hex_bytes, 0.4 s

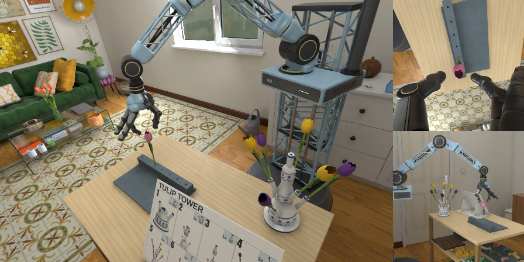R -286 498 835, -2 100 -3, -83 -3 -55, 57, tips 0 -41 175, 30 123 159, 0 39 178, -30 125 157. Base. Camera 776, -6 54 84, 99 11 0

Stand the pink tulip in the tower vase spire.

8027FF9BB800800800D6C8008AA802800800800800761801800800800800800800
